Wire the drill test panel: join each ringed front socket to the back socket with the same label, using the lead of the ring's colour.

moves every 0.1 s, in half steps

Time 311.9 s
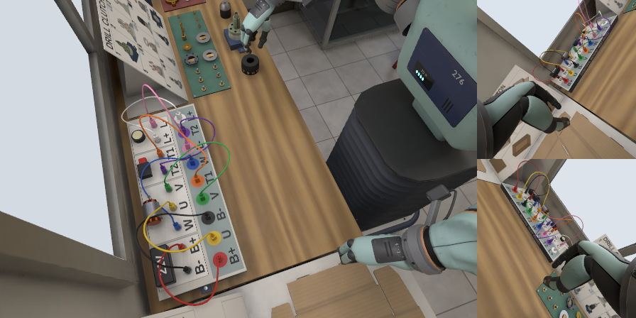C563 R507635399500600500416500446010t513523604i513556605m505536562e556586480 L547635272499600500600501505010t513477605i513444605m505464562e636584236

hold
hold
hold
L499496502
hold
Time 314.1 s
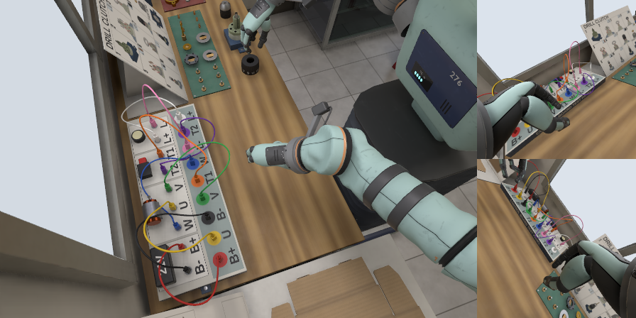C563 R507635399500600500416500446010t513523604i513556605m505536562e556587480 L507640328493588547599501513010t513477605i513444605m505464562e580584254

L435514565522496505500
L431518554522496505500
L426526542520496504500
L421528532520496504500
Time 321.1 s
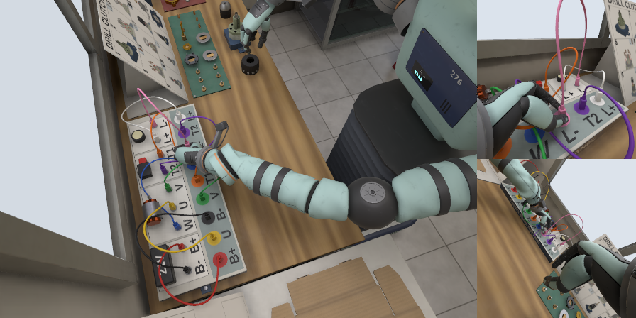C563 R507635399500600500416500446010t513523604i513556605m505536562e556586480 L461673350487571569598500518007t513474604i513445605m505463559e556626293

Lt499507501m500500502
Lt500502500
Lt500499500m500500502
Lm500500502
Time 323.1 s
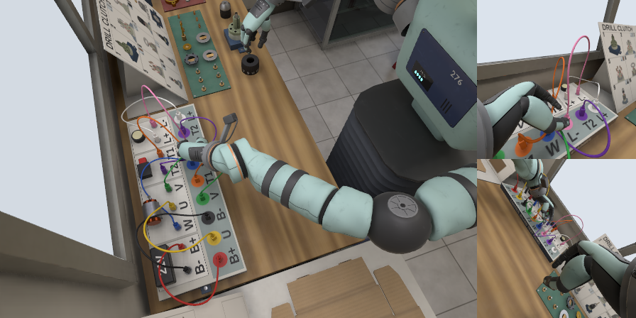C563 R507635399500600500416500446010t513523604i513556605m505536562e556586480 L467658345487571569598500518010t512477605i513444606m505464562e558611280

L518474504498500499500
L530458505494500498500
L544442506492502499500
L566442504490502499500e520434471
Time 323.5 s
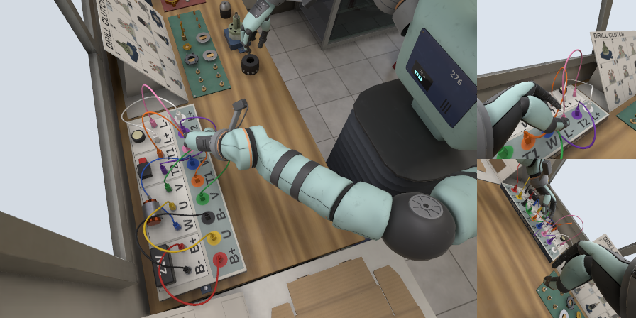C563 R507635399500600500416500446010t513523604i513556605m505536562e556586480 L474649346488574566598501518010t512477605i513444606m505464562e559602277

L584448499486502498500e529434463
L594456494484504497500e534442460
L596460488482504496500e537444463
L589468470480504496500e541446465
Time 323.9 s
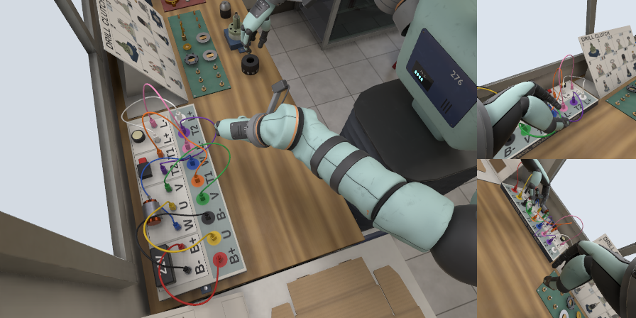C563 R507635399500600500416500446010t513523604i513556605m505536562e556586480 L494640343489582556599502516010t512477605i513445606m505464562e567588268

L583476451480506496500e547454458
L573484435480506496500e554462456
L564490424480504496500
L560494418478504495500
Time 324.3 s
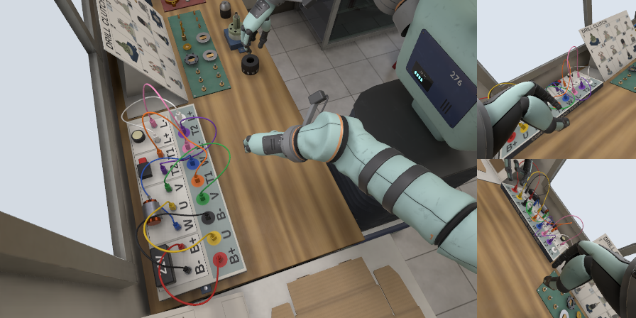C563 R507635399500600500416500446010t513523604i513556605m505536562e556587480 L509637328492590544599502513010t512477605i513445606m505464562e579579257

L560490418478504495500
L561494421480504496500
L559494420480504498500
L560494418480504496500
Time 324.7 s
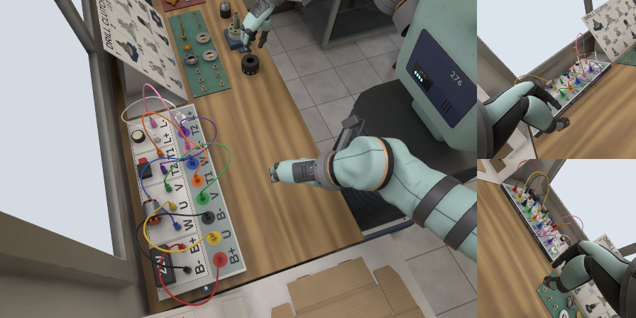C563 R507635399500600500416500446010t513523604i513556605m505536562e556586480 L522637310494595530599503510010t512477605i513445606m505464562e595576247

L560492418480504496500
L558492418478504495500e576498472
L557494419478504495500e577500476
L559494420480504496500
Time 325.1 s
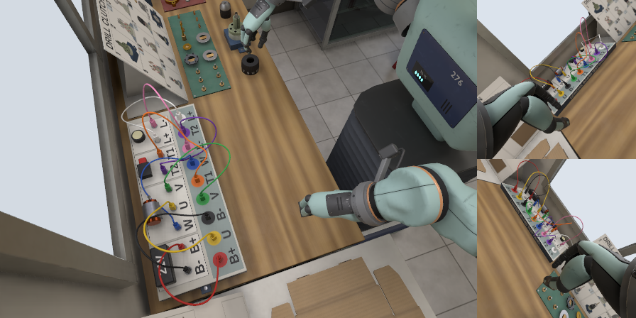C563 R507635399500600500416500446010t513523604i513556605m505536562e556586480 L534635292497599516600502507010t512477605i513445606m505464562e613576240

L559494420480504496500
L556494423480504496500
L551494430482502496500
L538494447486502498500
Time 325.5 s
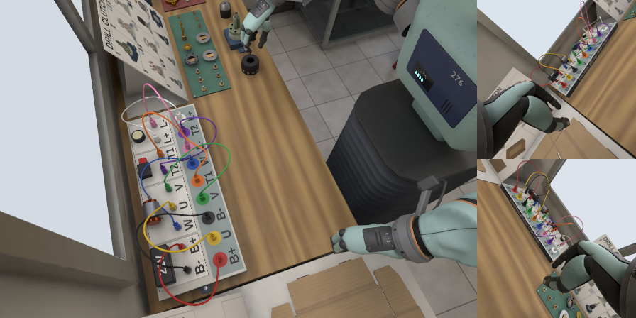C563 R507635399500600500416500446010t513523604i513556605m505536562e556586480 L546635275499600503600501505010t512477605i513445606m505464562e631581237

L523496467490502497500
L511498485
hold
L502496501
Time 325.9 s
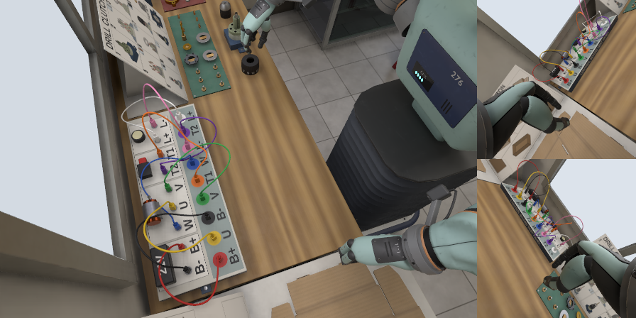C563 R507635399500600500416500446010t513523604i513556605m505536562e556586480 L547635272500600500600500505010t512477605i513445606m505464562e636583236

hold
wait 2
L502498501
L499500502
hold
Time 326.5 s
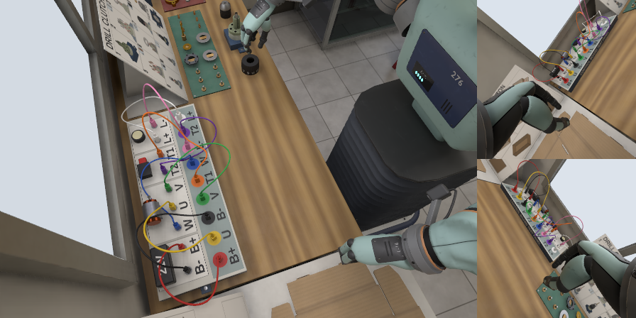C563 R507635399500600500416500446010t513523604i513556605m505536562e556586480 L547635272500600500600500505010t512477605i513445606m505464562e635583236

hold
hold
hold
hold
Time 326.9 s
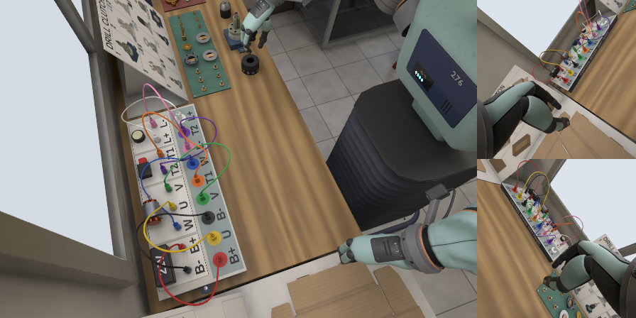C563 R507635399500600500416500446010t513523604i513556605m505536562e556586480 L547635272500600500600500505010t512477605i513445606m505464562e635583236

hold
hold
hold
hold
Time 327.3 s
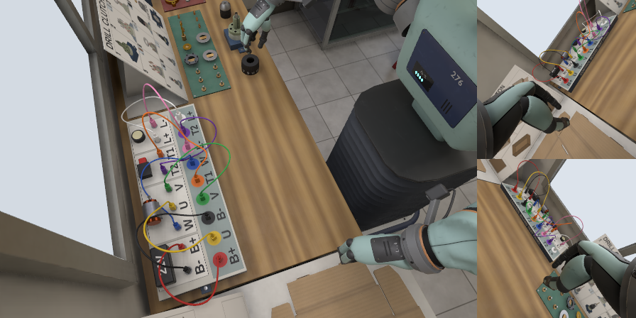C563 R507635399500600500416500446010t513523604i513556605m505536562e556586480 L547635272500600500600500505010t512477605i513445606m505464562e635583236

done
